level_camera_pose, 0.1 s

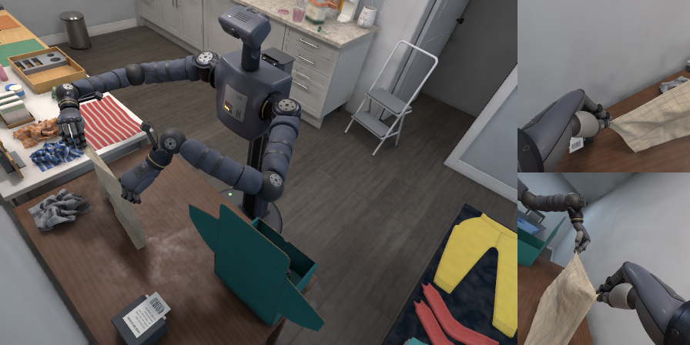R -528 749 812, 28 74 -60, 32 -67 -67, 0, tips 15 43 125, 21 51 126, 5 47 126, -13 47 122, -28 49 110. L -305 748 609, -24 97 5, 67 13 73, 0, tips 15 -48 124, 25 -50 126, 3 -48 125, -13 -47 121, -27 -49 109. Base. Camera 1057, 8 71 70, 99 -11 0
R368687453528574440532433433000t500500500i500500500m500500500r500500500l500500500 L424687402476597505567513573000t500500500i500500500m500500500r500500500l500500500 B500500500

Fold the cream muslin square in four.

R371689457528574439531433433000t503527489i499483494m500494497l500501500 L427689406478597506567511573000t503480491i494513494m502506497
